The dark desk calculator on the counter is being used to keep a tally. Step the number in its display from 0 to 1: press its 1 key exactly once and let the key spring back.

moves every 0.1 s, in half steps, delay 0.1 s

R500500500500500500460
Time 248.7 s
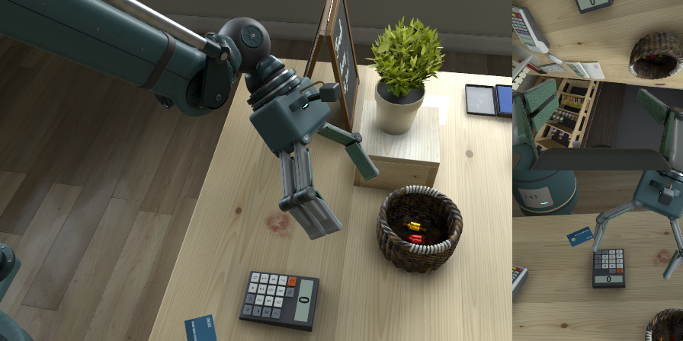C549 R524673378553565446552525582164e395521346

R490502502509504495460
R477504507522508486460
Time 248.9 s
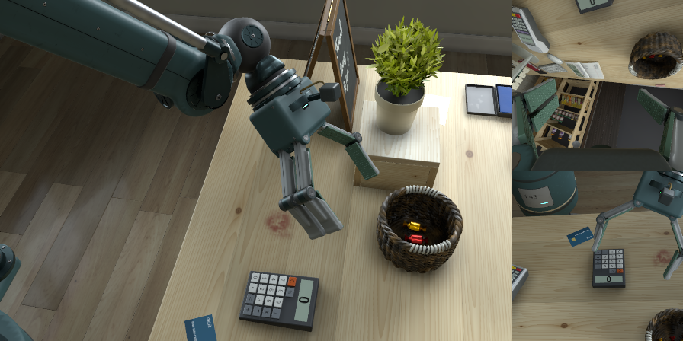C549 R524673379554566447553522582163e394521345

R462504511538514480460
R451508517553518475460
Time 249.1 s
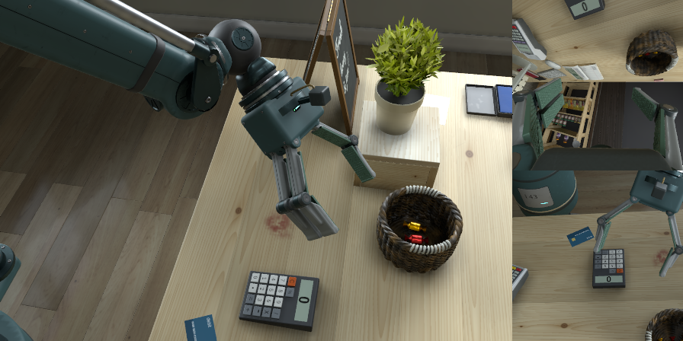C549 R520674380556568453559507581126e389519342

R442508518562522473460
R439510519569526474460
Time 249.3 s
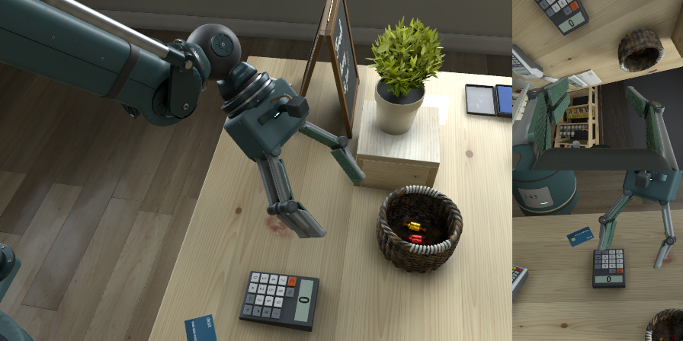C549 R513675382560571464565483574124e381517335

R441512515573528478460
R440514512574528483460
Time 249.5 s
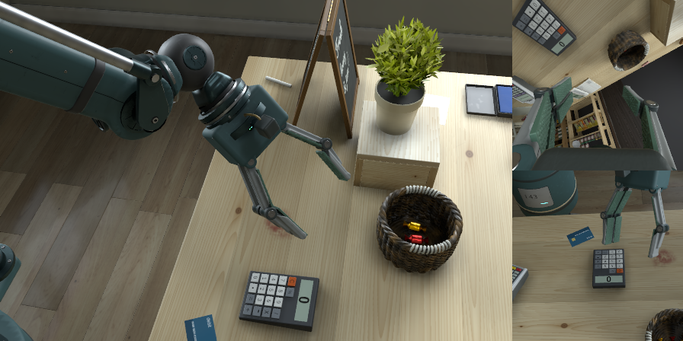C549 R507676384564573476570458558091e373516328

R441516509576528488460
R442520507576528492460
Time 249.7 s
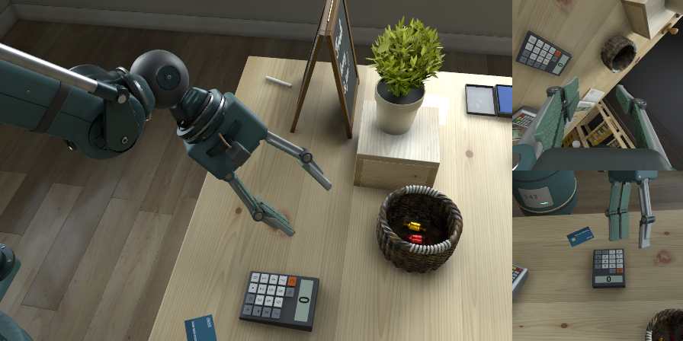C549 R501678385566574490572441536084e365515321

R446524502575528499460
R451530498575528503460
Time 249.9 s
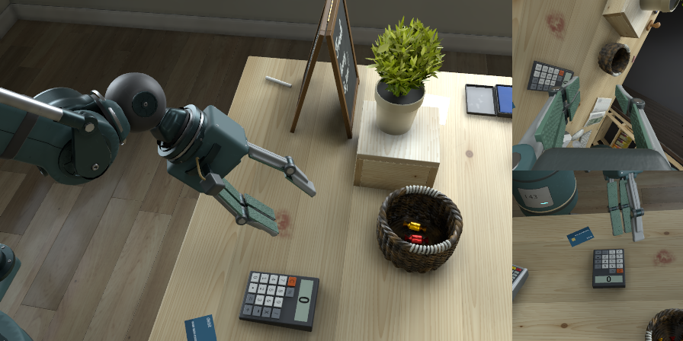C549 R494681385567574503574433510062e359515316

R459532495569524507460
R468532494561522510460
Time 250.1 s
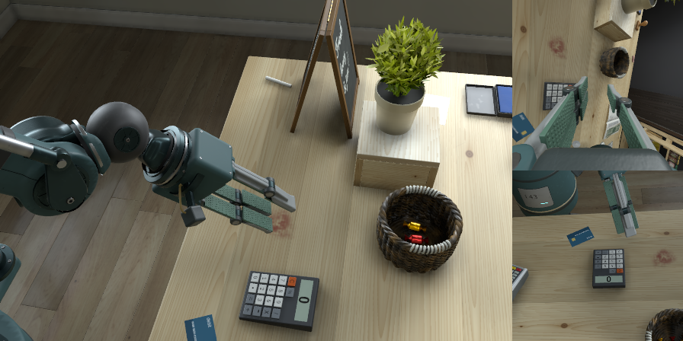C549 R490684385567573517575435484044e356516315

R477528492548518511460
R485522493533512508468
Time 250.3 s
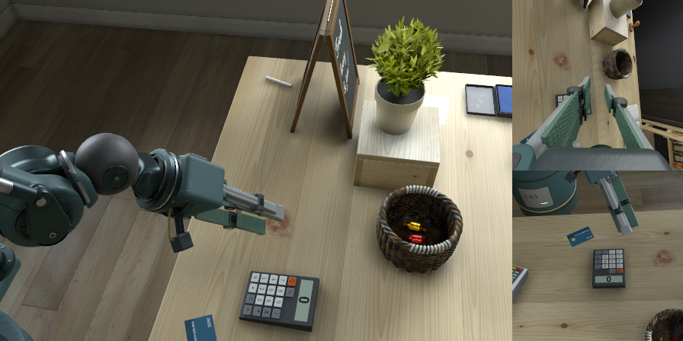C549 R487687384566571526575443467011e357515316

R491516496521506507500
R496510498511504505500
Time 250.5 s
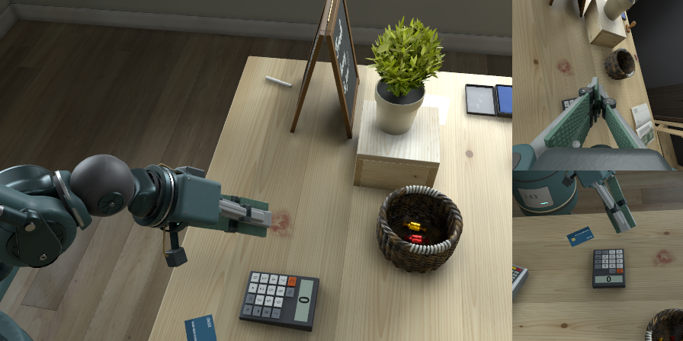C549 R486689383566569530575446461000e358515317

R498504499
hold
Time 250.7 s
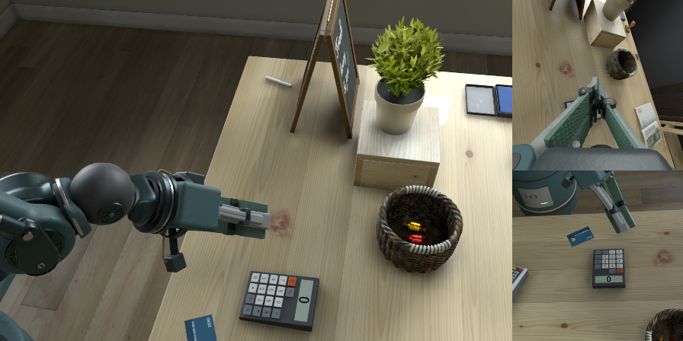C549 R486690383565569532575449458000e360515318

R500500500499500502500
hold
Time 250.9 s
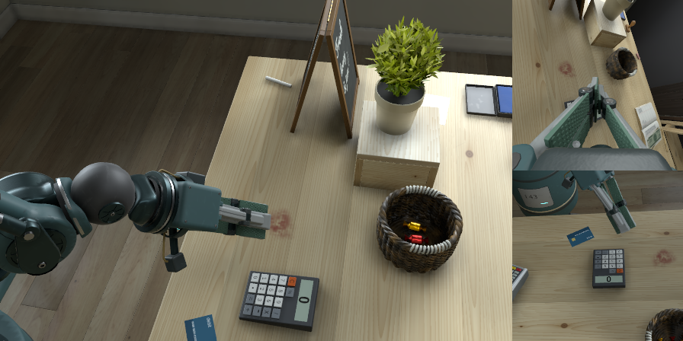C549 R486690383565569531575449458000e360515318

hold
R500506500e500504500
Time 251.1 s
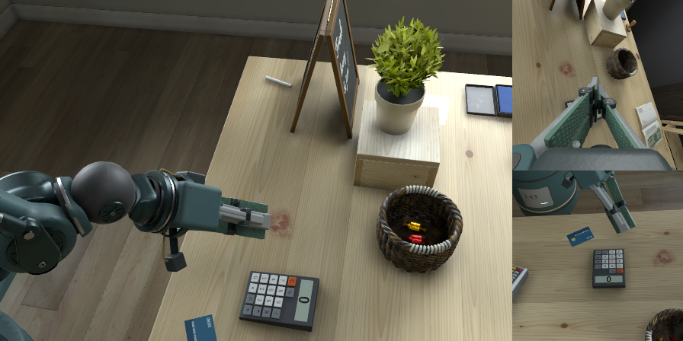C549 R486690383565570531575449458000e360515318

R500518500e500516500
R500532500e500532500
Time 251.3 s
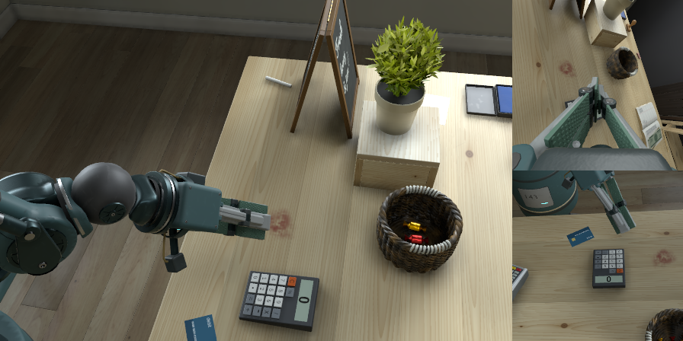C549 R486692383565570531575449458000e361517318

R500544500e505540502
R500550500e516542509
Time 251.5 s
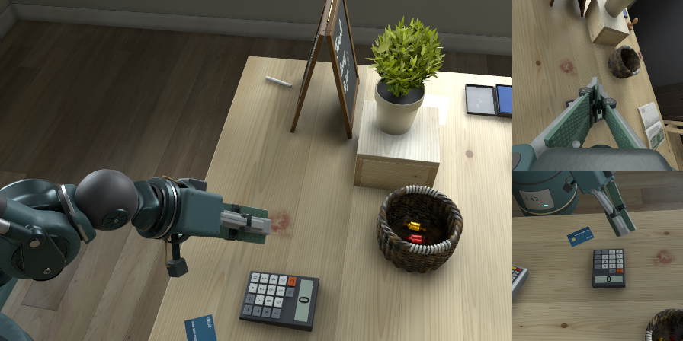C549 R486697383565570531575449458000e361521319

R500548500e511542505
R500544500e502542501
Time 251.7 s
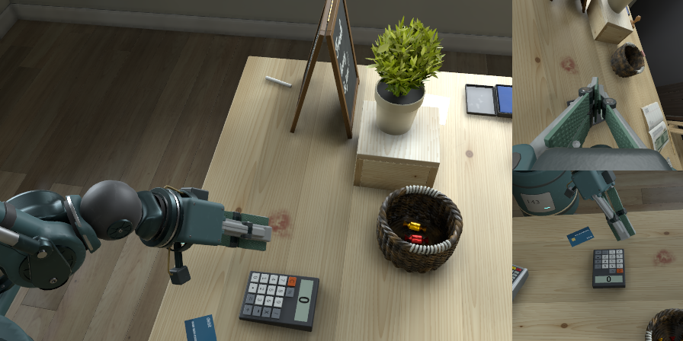C549 R486701383565569531575449458000e363523320

R500542500e498542499
R500538500e493542497
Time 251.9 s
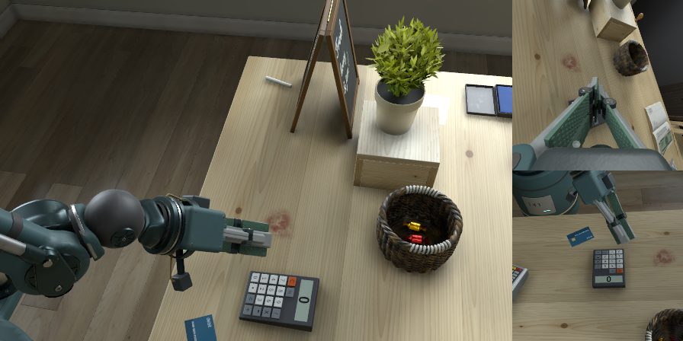C549 R486707383565569531575449458000e364530320

R498538499e491542496
R500536500e489542495
